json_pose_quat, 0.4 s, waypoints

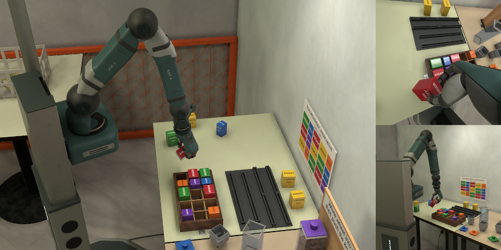R 400 -73 156, -7 56 -83, 24 -79 -56, 21, tips 16 22 124, 15 72 125, 6 44 66. Base. Camera -216 -1348 1356, 36 71 -60, 89 -46 -2
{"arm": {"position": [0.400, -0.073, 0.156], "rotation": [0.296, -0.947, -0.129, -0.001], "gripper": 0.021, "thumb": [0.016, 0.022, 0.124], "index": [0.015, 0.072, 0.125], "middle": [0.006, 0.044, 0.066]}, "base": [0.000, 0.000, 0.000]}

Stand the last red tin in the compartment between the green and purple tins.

{"arm": {"position": [0.377, -0.122, 0.157], "rotation": [0.330, -0.929, 0.166, 0.004], "gripper": 0.007, "thumb": [0.016, 0.027, 0.123], "index": [0.016, 0.067, 0.124], "middle": [0.006, 0.044, 0.067]}}
